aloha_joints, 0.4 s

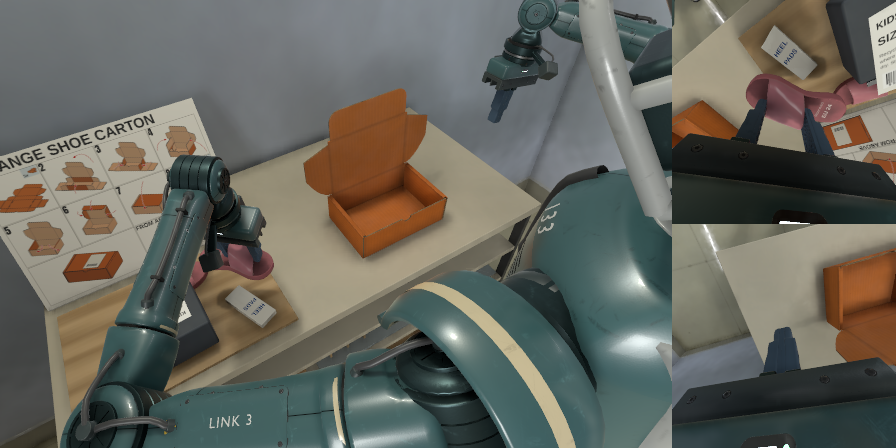R joints 86 58 -77 92 97 -94 35, 486 -300 196, 0 18 -98, 1 98 18, 0. L joints 59 61 -52 106 78 -92 -3, 470 298 145, 16 -13 -98, 67 74 1, 45. Torso joints 361. Base. Camera -15 362 696, 60 -31 -73, -50 -86 -4
[1.027, 1.063, -0.906, 1.850, 1.369, -1.606, -0.059, 0.41, 1.502, 1.020, -1.338, 1.608, 1.694, -1.648, 0.607, 0.00, 0.361, 0.000, 0.000, 0.000]

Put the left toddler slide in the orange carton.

[1.107, 0.801, -0.995, 1.885, 1.227, -1.695, 0.443, 0.39, 1.502, 1.020, -1.337, 1.607, 1.695, -1.648, 0.606, 0.00, 0.361, 0.000, 0.000, 0.000]
